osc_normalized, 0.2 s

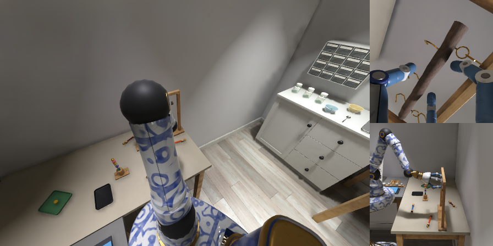R 475 -369 288, 84 -47 -27, 23 -13 96, 71, tips 0 -39 147, 39 23 147, -40 23 147. Base. Camera -17 80 767, 38 -63 -68, -86 -52 0

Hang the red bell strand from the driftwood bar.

[-0.095, 0.070, 0.014, 0.012, 0.007, 0.001, 0.13, 0.000, -0.013, 0.001, 0.002, 0.003, 0.005, -0.002, 0.003, 0.005, 0.000, 0.000, 0.000]
